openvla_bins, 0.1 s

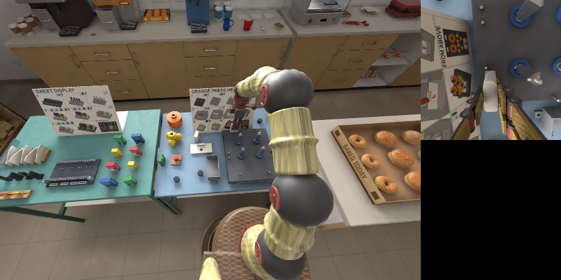R 154 -92 1001, -1 53 85, 5 85 -53, 21. Base. Camera 933, 0 -53 -85

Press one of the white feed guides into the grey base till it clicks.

131 127 131 127 127 127 24 128 128 128
